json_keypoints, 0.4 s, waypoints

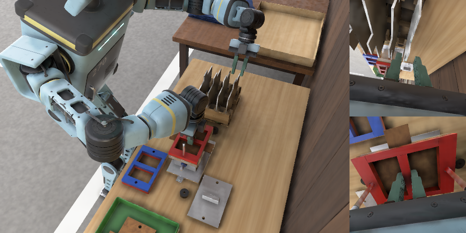R 506 -118 120, -1 -1 -100, 2 100 -1, 15. L 577 208 199, 0 -53 -85, 100 -1 0, 24. Base. Camera 714 -720 1005, -27 59 -77, 92 39 -2
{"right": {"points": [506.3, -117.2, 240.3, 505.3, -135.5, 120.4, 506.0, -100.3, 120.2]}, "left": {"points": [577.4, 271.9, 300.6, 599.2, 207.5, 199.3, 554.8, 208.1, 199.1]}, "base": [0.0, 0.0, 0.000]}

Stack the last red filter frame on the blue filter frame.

{"right": {"points": [498.5, -124.1, 351.1, 497.6, -135.0, 231.2, 498.0, -115.0, 231.1]}, "left": {"points": [577.4, 272.1, 300.8, 599.2, 207.7, 199.4, 554.8, 208.3, 199.2]}}
